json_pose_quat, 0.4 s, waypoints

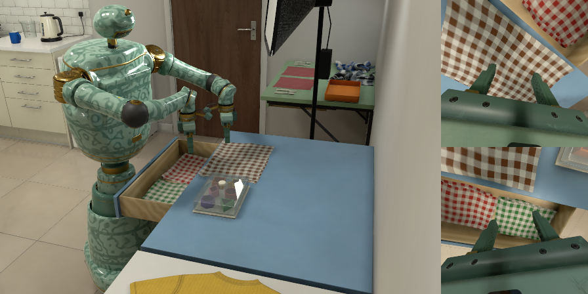R 400 45 892, 3 0 -100, 62 -79 2, 65. L 476 214 885, 1 0 -100, -57 82 -1, 67. Base. Camera 1326 -1255 1638, -47 78 -43, 86 51 -2
{"right": {"position": [0.400, 0.045, 0.892], "rotation": [0.004, 0.945, 0.327, 0.015], "gripper": 0.065}, "left": {"position": [0.476, 0.214, 0.885], "rotation": [0.007, -0.296, 0.955, -0.002], "gripper": 0.067}, "base": [0.000, 0.000, 0.000]}

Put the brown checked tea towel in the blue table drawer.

{"right": {"position": [0.401, 0.045, 0.892], "rotation": [0.003, 0.944, 0.330, 0.015]}, "base": [-0.011, 0.049, 0.001]}
